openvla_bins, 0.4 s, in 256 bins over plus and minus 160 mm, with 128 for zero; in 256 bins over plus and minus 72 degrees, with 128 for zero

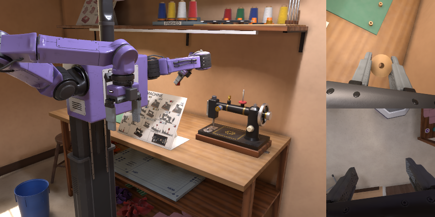R -122 43 864, -1 96 29, 63 -22 75, 94. L 99 -190 1897, -48 65 59, 47 -37 80, 35. Base. Camera 1445, 1 -96 -29

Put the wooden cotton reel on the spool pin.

128 128 128 128 128 128 255 203 141 81 123 145 137 68 128 128 128
